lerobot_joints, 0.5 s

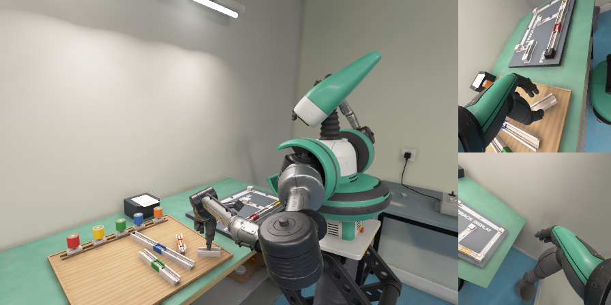R joints 131 88 -64 111 -81 112 -156, 328 -400 1266, 0 0 -100, 100 0 0, 96, tips 15 -12 123, 21 106 124, 4 106 125, -13 107 122, -28 104 102. L joints 111 121 -118 140 91 -53 -32, 302 305 881, 0 0 -100, -69 73 1, 36, tips 15 -22 125, 24 -73 126, 7 -73 125, -10 -40 66, -22 -39 59. Torso joints 239. Base. Camera -231 833 1351, 64 -74 -21, -75 -66 3
{"right_j1.pos": 131.4, "right_j2.pos": 88.5, "right_j3.pos": -63.8, "right_j4.pos": 110.8, "right_j5.pos": -81.1, "right_j6.pos": 111.6, "right_j7.pos": -156.0, "right_grip.pos": 100, "right_thumb_x.pos": 14.9, "right_thumb_y.pos": -12.0, "right_thumb_z.pos": 123.1, "right_index_x.pos": 21.1, "right_index_y.pos": 105.6, "right_index_z.pos": 124.2, "right_middle_x.pos": 3.9, "right_middle_y.pos": 106.3, "right_middle_z.pos": 125.3, "right_ring_x.pos": -12.5, "right_ring_y.pos": 106.7, "right_ring_z.pos": 121.6, "right_little_x.pos": -28.1, "right_little_y.pos": 104.4, "right_little_z.pos": 102.2, "left_j1.pos": 111.4, "left_j2.pos": 120.5, "left_j3.pos": -118.3, "left_j4.pos": 139.9, "left_j5.pos": 91.4, "left_j6.pos": -52.5, "left_j7.pos": -31.8, "left_grip.pos": 38, "left_thumb_x.pos": 14.6, "left_thumb_y.pos": -21.5, "left_thumb_z.pos": 124.8, "left_index_x.pos": 23.6, "left_index_y.pos": -72.7, "left_index_z.pos": 125.7, "left_middle_x.pos": 6.5, "left_middle_y.pos": -72.7, "left_middle_z.pos": 125.3, "left_ring_x.pos": -9.7, "left_ring_y.pos": -40.2, "left_ring_z.pos": 66.0, "left_little_x.pos": -21.6, "left_little_y.pos": -39.1, "left_little_z.pos": 59.2, "t1.pos": 239.4, "forward.pos": 0.0, "left.pos": 0.0, "turn_left.pos": 0.0}

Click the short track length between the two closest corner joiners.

{"right_j1.pos": 131.4, "right_j2.pos": 88.5, "right_j3.pos": -63.8, "right_j4.pos": 110.8, "right_j5.pos": -81.1, "right_j6.pos": 111.6, "right_j7.pos": -156.0, "right_grip.pos": 100, "right_thumb_x.pos": 14.9, "right_thumb_y.pos": -12.0, "right_thumb_z.pos": 123.1, "right_index_x.pos": 21.1, "right_index_y.pos": 105.6, "right_index_z.pos": 124.3, "right_middle_x.pos": 3.9, "right_middle_y.pos": 106.3, "right_middle_z.pos": 125.3, "right_ring_x.pos": -12.6, "right_ring_y.pos": 106.7, "right_ring_z.pos": 121.6, "right_little_x.pos": -28.2, "right_little_y.pos": 104.3, "right_little_z.pos": 102.2, "left_j1.pos": 110.4, "left_j2.pos": 119.0, "left_j3.pos": -120.9, "left_j4.pos": 138.3, "left_j5.pos": 90.3, "left_j6.pos": -49.5, "left_j7.pos": -33.1, "left_grip.pos": 38, "left_thumb_x.pos": 14.8, "left_thumb_y.pos": -21.3, "left_thumb_z.pos": 124.8, "left_index_x.pos": 23.8, "left_index_y.pos": -72.3, "left_index_z.pos": 125.3, "left_middle_x.pos": 6.3, "left_middle_y.pos": -72.8, "left_middle_z.pos": 125.7, "left_ring_x.pos": -9.8, "left_ring_y.pos": -40.2, "left_ring_z.pos": 66.1, "left_little_x.pos": -21.3, "left_little_y.pos": -39.0, "left_little_z.pos": 58.6, "t1.pos": 239.4, "forward.pos": 0.0, "left.pos": 0.1, "turn_left.pos": 0.0}
